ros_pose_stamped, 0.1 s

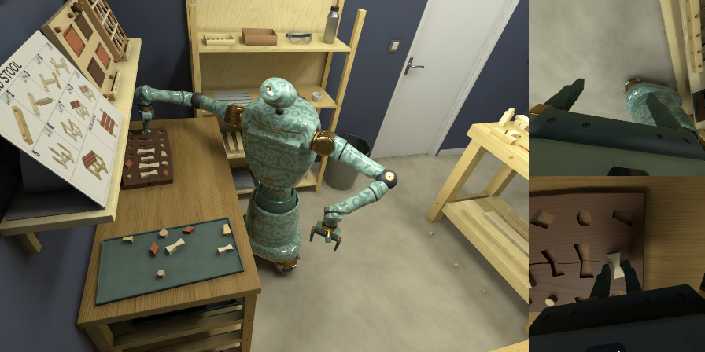R 244 -736 921, 11 -8 -99, -62 -79 0, 23. L 348 383 701, 0 0 -100, 0 -100 0, 110. Base. Camera 1332 429 1869, -71 -28 -64, -42 90 8
right_pose: {position: {x: 0.2438, y: -0.7359, z: 0.9209}, orientation: {x: 0.942, y: -0.327, z: 0.066, w: 0.021}}
right_gripper: {position: 0.0228}
left_pose: {position: {x: 0.3477, y: 0.3826, z: 0.7014}, orientation: {x: -1.000, y: 0.000, z: 0.000, w: 0.000}}
left_gripper: {position: 0.1100}
base: {forward: 0.0000, left: 0.0000, turn_left: 0.000}

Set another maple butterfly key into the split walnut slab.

right_pose: {position: {x: 0.2451, y: -0.7358, z: 0.9217}, orientation: {x: 0.945, y: -0.328, z: 0.006, w: 0.003}}
left_pose: {position: {x: 0.3478, y: 0.3828, z: 0.7011}, orientation: {x: -1.000, y: 0.000, z: 0.000, w: 0.000}}
base: {forward: -0.0001, left: 0.0000, turn_left: 0.000}
